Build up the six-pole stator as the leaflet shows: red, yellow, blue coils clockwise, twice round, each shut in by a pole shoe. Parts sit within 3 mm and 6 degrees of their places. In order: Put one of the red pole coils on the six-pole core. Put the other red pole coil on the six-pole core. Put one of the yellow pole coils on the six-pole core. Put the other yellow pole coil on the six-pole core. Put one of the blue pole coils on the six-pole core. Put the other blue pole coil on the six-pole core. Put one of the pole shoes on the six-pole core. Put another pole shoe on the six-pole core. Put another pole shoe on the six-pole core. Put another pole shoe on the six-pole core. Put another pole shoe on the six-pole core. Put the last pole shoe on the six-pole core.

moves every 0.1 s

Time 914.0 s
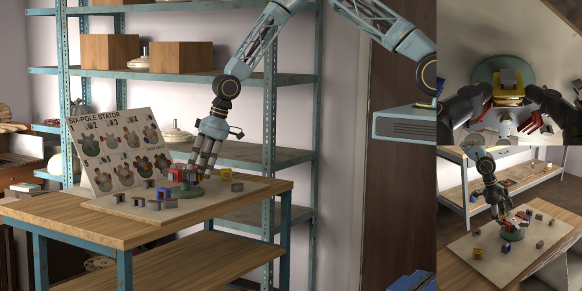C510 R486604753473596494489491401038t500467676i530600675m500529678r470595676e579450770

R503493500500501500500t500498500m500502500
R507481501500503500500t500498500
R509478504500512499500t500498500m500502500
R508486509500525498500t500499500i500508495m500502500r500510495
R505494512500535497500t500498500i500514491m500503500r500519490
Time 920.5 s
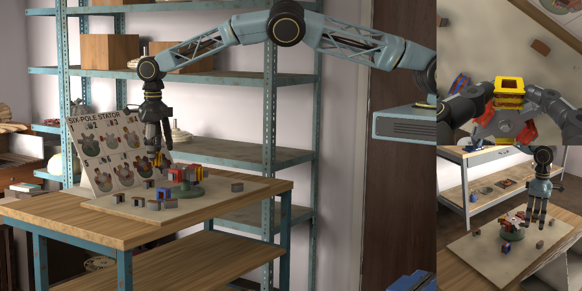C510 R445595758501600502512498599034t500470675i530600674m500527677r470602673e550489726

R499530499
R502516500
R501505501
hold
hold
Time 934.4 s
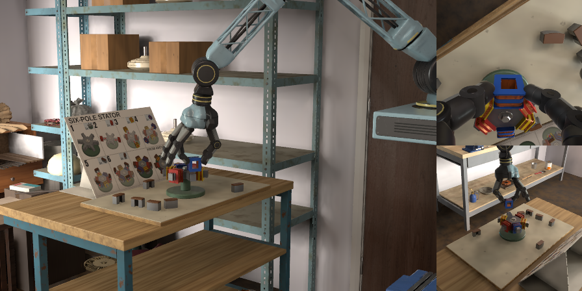C510 R482594730489599511407493463034t500470675i530595677m500527677r470595676e573446720

R507538500500493499500
R502525500
R501510501500500500500
hold
hold
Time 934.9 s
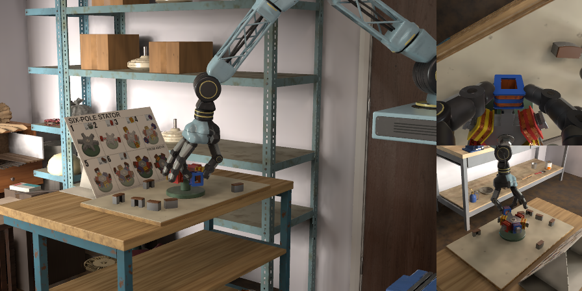C510 R482603730489599510409494460034t500470675i530594677m500527677r470595676e569451721

R499500502501501501500
R498501505501502501500
R497501506
R497500507
R497500509
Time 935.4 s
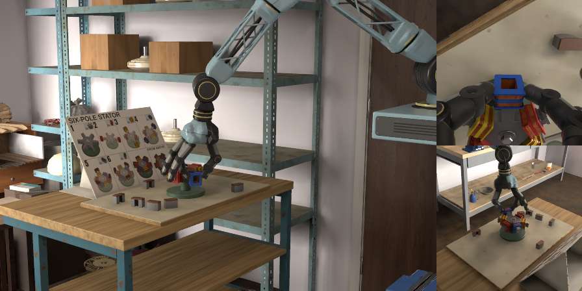C510 R481604733488599511408494461034t500470675i530594677m500527677r470595676e569452721

R496500511
R494500514
R493499516
R494499515
R495499513
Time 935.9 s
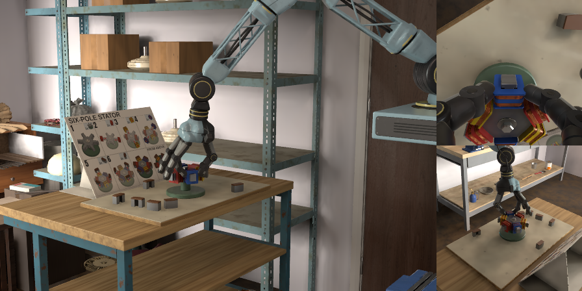C510 R478604739488599511408494461034t500470675i530594677m500527677r470595676e567454726

R498499508
hold
hold
R500500500t500515495m500477492
Rt500505499m500492498
Rt500499500m500500501
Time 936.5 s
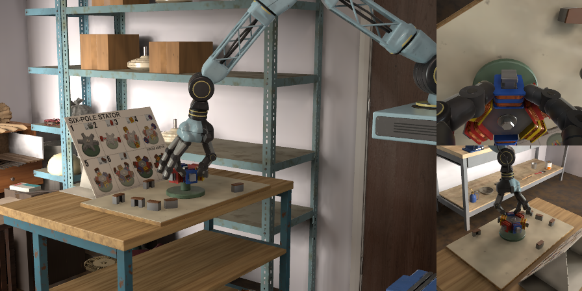C510 R477604741488599511408494461035t500470675i530594677m500528678r470595676e567454727

Rm500501500
Rt500499500
Rm500500499
R501497500t500499500
R501487496t500497500m500502500
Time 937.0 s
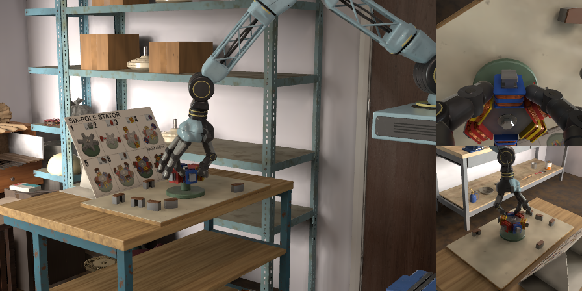C510 R477604741488599511408494461039t500468675i530594677m500530678r470595676e567454727

R498476491500498500500m500502500
R484473483499489499500
R468476476497481497500t500501500i500530480m500499500r500530480
R457484473496476496500t500504500m500496500
R453492471496474496500
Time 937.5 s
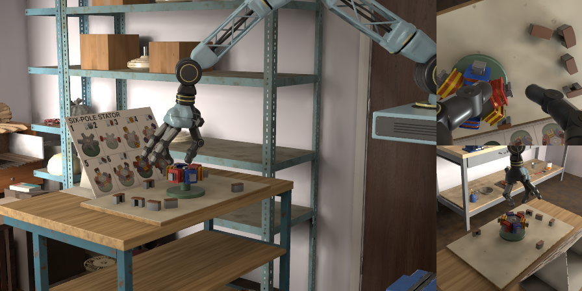C510 R466592731490599505420495440040t500467675i530617663m500530678r470617663e566455730

R455505472496474496500t500504500m500496500e473546506
R457516474497476496500i500502499m500495499r500501499e471554492
R464528477498480497500t500500501i500501499m500500501r500501500e472557485
R471536480498484498500t500501500m500498500e477557486
R478536486499487499500t500507498i500496503m500489497r500496504e481553490
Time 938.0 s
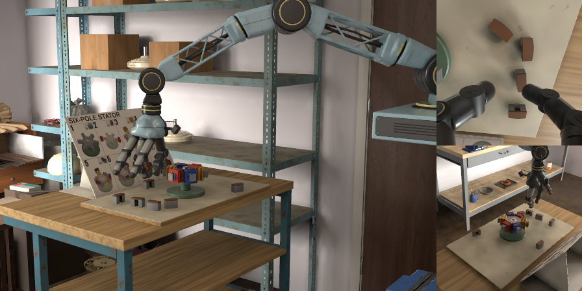C510 R445601717497600498451497413033t500470676i530622659m500526678r470625657e552484727

R482531489499490499500t500501500i500503498m500501500r500500501e487547493
R489519492499494500500i500503497m500504501
R496508497t500498501
Ri500505496r500501499
Ri500505496
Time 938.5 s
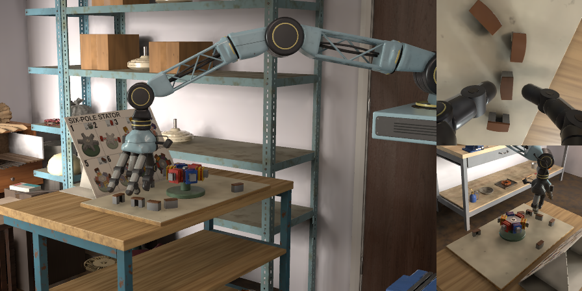C510 R440610714499600497460497408032t500472676i530619662m500526678r470623658e548498725

Rr500502498
Ri500503497
R501502501i500502498
R501511502500499500500
R501520503t500502500m500498500r500502498
